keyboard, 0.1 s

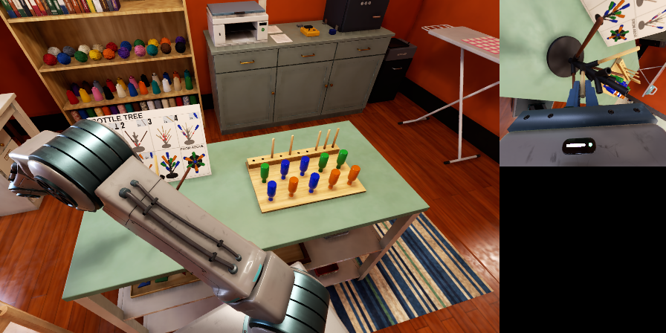R -377 581 456, 49 77 41, 38 -61 70, 9. Base. Head -28 46. Camera 789, 0 71 70, 100 0 0

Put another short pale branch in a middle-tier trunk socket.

> x1
